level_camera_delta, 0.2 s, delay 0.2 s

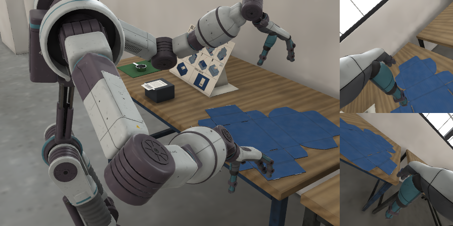R 254 871 1160, 16 99 4, 87 -16 46, 119, tips 21 -14 152, 30 130 154, 6 130 155. L 426 616 1631, 0 100 0, -95 0 -31, 119, tips 22 14 152, 30 -130 154, 6 -130 154. Base. Camera 1741, -1 47 88, 100 2 0

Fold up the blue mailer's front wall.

R483532574506499489500i500500500 L500500500 B500500500
